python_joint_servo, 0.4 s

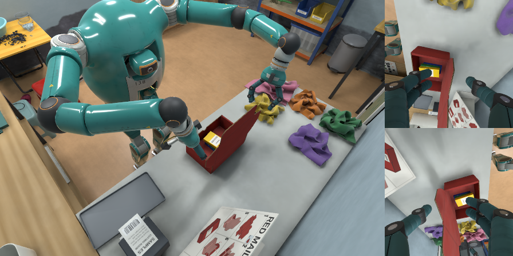R joints 95 56 -64 81 103 -81 -119, 570 -135 1020, 7 32 -94, -96 27 1, 62, tips 0 -40 145, 12 38 146, -12 39 147. L joints 90 56 -59 65 -77 87 38, 604 210 1003, 4 -34 -94, 99 14 -1, 62, tips 0 40 145, 12 -39 147, -12 -39 147. Torso joints 464. Base. Camera 823 -435 1633, -41 45 -79, 72 69 2
right.servo_j([1.656, 0.977, -1.122, 1.406, 1.789, -1.420, -2.076])
right.gripper.move(0.062)
right.move_thumb(0.000, -0.040, 0.145)
right.move_index(0.012, 0.038, 0.146)
right.move_middle(-0.012, 0.039, 0.147)
left.servo_j([1.571, 0.976, -1.031, 1.143, -1.349, 1.514, 0.655])
left.gripper.move(0.062)
left.move_thumb(0.000, 0.040, 0.145)
left.move_index(0.012, -0.039, 0.147)
left.move_middle(-0.012, -0.039, 0.147)
torso.move(0.464)
base.move(0.000, 0.000, 0.000)

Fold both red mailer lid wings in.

right.servo_j([1.657, 0.852, -1.126, 1.203, 1.764, -1.415, -2.236])
right.move_index(0.012, 0.039, 0.146)
left.servo_j([1.595, 0.927, -1.040, 1.076, -1.361, 1.515, 0.640])
